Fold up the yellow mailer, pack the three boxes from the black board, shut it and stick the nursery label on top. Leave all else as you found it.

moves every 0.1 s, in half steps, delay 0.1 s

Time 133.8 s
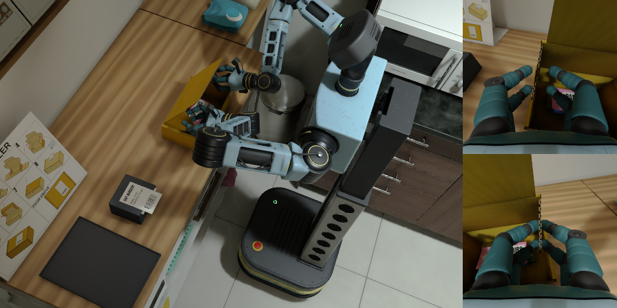C559 R509844537419542541548508587000t518494629i519507630m481507631r481494631e569776574 L489844488413541527527492596029t518523631i519478631m481474631r481522631e507776420

Lm500503500r500501500
L511494496
L530486490
Rt500517491r500531479 L547476488507496497500
L559472491518488491500
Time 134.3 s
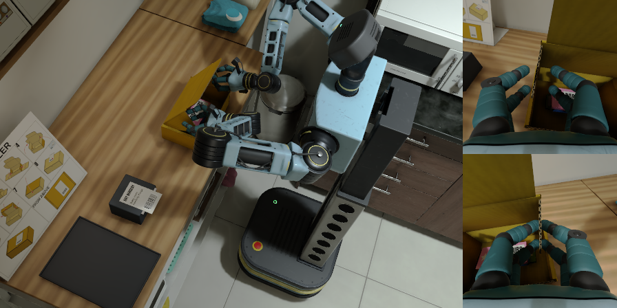C559 R509844537419542541548508587000t518494629i519507630m481507631r481494631e569776574 L491843487413541527527492596031t518523631i519477631m481477631r481523631e507775420

L559472498527480483500
L552476505534476478500e501508513
L543478511538474476500e506490526
L536480516539472478500e503478529
L535478516539472478500e505476528
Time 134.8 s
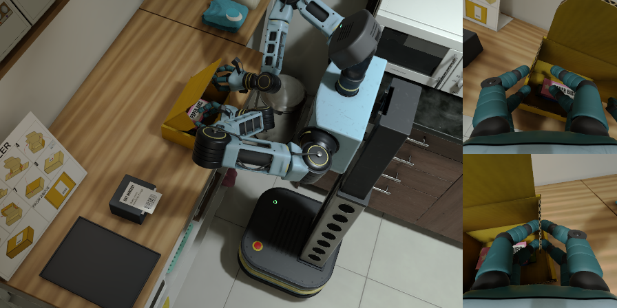C559 R509844537419542541548508587000t518494630i519507630m481507631r481494631e569776574 L501838487415547524511470595031t518523631i519477631m481477631r481523631e507775422

L535478516538474476500e507476523
L533476517538474476500e507476519
L532474515540474475500e510474515
L530470516539474478500e506484509
L530466516539474478500e500496500
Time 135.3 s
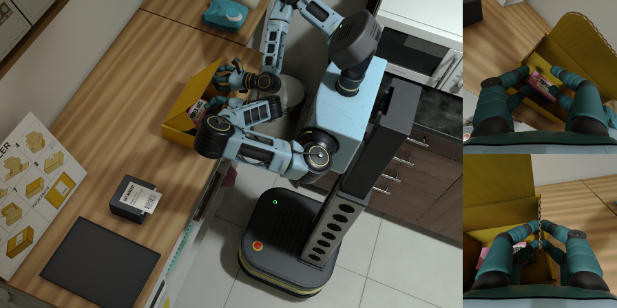C559 R509844537419542541548508587000t518494630i519507630m481507631r481494631e569776574 L508834491419554522487446583031t518523631i519477631m481477631r481523631e508771426

L529464514538472476500e499504496
L528462515540472475500e500490496
L528460515540474475500e505480496
L526456516539474478500
L519450520539474478500
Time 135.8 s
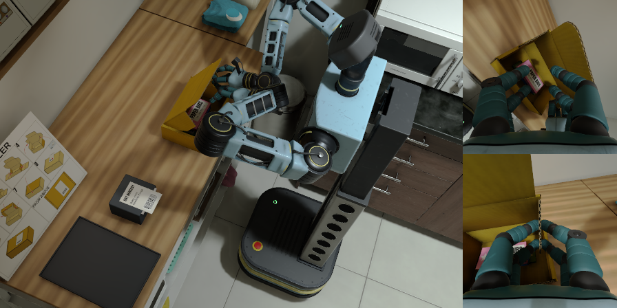C559 R509844537419542541548508587000t518494630i519507630m481507631r481494631e569776574 L514826494425562524461429559031t518523631i519477631m481477631r481523631e509769426

L506442526538474476500
L491430536538474476500
L473416545540474475500
L458434547534478482500
L447476541522486489500
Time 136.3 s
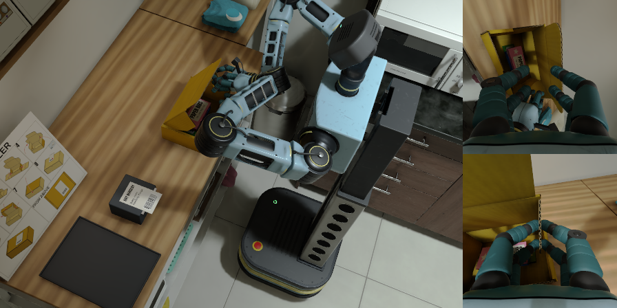C559 R509844537419542541548508587000t518494630i519507630m481507631r481494631e569776574 L512813502431567527440426531031t518523631i519477631m481477631r481523631e509768423

L447514530
L455532518
L470528510
hold
hold
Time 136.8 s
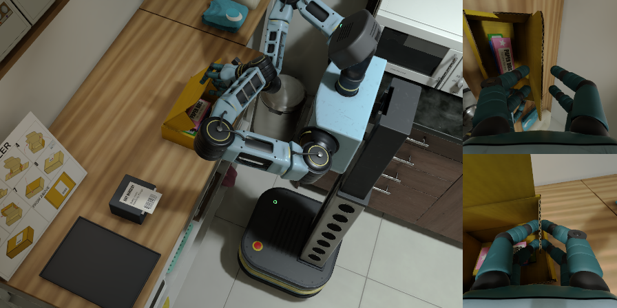C559 R509844537419542541548508587000t518494630i519507630m481507631r481494631e569776574 L503816506431567528438426526031t518523631i519477631m481477631r481523631e508772423

hold
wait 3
L502498499
L503498501
hold
hold
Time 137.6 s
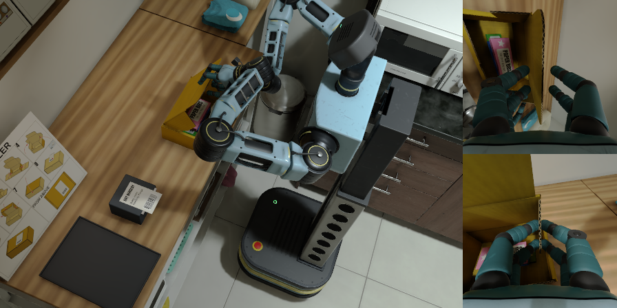C559 R509844537419542541548508587000t518494630i519507630m481507631r481494631e569776574 L503816507431567528438426526031t518523631i519477631m481477631r481523631e508772423

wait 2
Rt500509496i500485493m500482491r500517491 Lt500495500i500505500m500504500r500495500
Rt500499500i500499500m500499500r500499500
Rt500498500i500502500m500502500r500498500 Lt500495500i500505500m500504500r500495500
Rt500496500i500504500m500504500r500496500 Lt500495500i500505500m500504500r500495500
Rt500490500i500511500m500511499r500488499 Lt500495500i500505500m500504500r500495500
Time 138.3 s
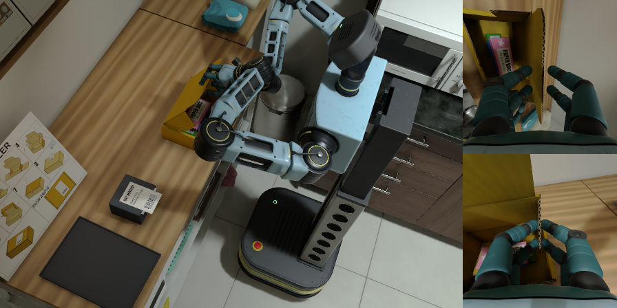C559 R509844537419542541548508587003t518491630i519510630m481510632r481492631e569776574 L503816507431567528438426526019t518517631i519482631m481481631r481518631e508772423

Rt500476500i500524500m500525498r500476499 Lt500499500i500505500m500504500r500499500
Rt500475501i500525500m500532497r500474500 Lt500501500i500505500m500504500
Ri500518500m500529496 Li500505500m500504500
Rm500511499 Li500505500m500504500
Ri500504500m500499501 Li500505500m500504500
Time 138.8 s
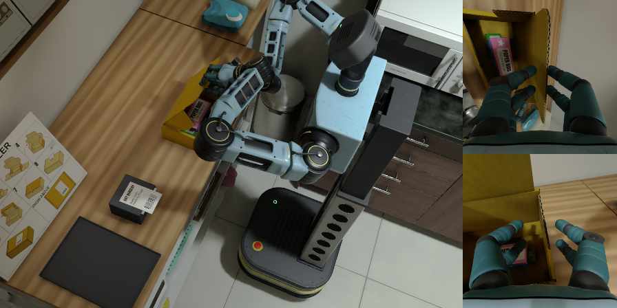C559 R509844537419542541548508587054t518465631i519534631m481543629r481466631e569776574 L503816507431567528438426526012t518517631i519489631m481486631r481517631e508772423

Rt500499500m500494502 Li500505500m500504500
Rm500495502 Li500505500m500504500
Lt500498499i500501499m500501500r500497499
Lt500493498i500507497m500507497r500490497
Lt500489496i500513493m500513494r500483494
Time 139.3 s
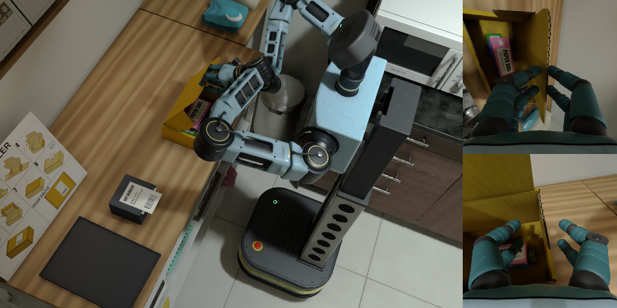C559 R509844537419542541548508587057t518463631i519537631m481538631r481463631e569776574 L503816507431567528438426526006t518516631i519495631m481491631r481516631e508772423

Lt500488495i500516491m500516491r500481491
R509492501498496490500 Lm500511494r500484493
R522480502496486469500
R537468500491480450500 Lr500486494
R545458499484478439500
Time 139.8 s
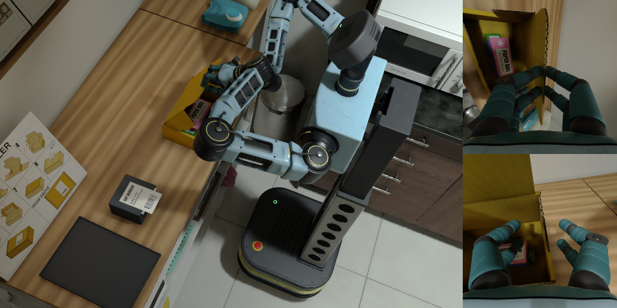C559 R511843537422549538546504589057t518463631i519537631m481537631r481463631e574771577 L503816507431567528438426526000t518512629i519497629m481497628r481511630e508772423

R548454496478484435500
R547452494473490433500e580438526
R545456514471494432500e580458528
R545464553469496433500
R536478589461494440500
